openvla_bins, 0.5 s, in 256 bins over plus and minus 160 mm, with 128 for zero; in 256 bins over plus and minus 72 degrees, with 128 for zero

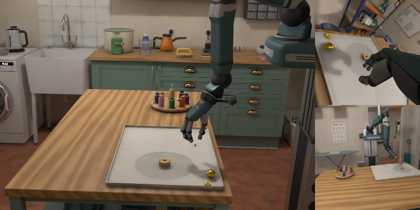R 138 118 1339, -2 95 31, -88 12 -45, 27, tips 15 26 124, 24 68 126, 7 68 125. Base. Camera 1469, 2 -95 -31

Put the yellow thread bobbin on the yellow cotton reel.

138 170 40 129 106 121 74 128 128 128 128 128 128 128 128 128 128 128 128
